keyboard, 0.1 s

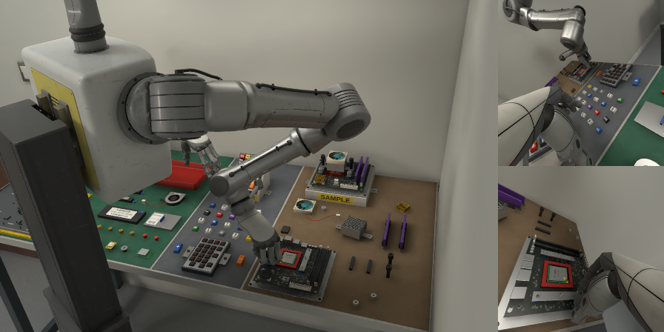R -12 844 936, 1 100 -2, 62 -2 -79, 5, tips 17 34 122, 19 63 124, 7 47 80, -11 43 71. L -216 747 1274, 0 100 0, -76 0 65, 104, tips 9 10 133, 25 -112 135, 7 -113 135, -11 -113 131. Base. Camera 880, -4 51 86, 100 7 0

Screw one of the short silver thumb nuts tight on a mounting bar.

R> q1 x2
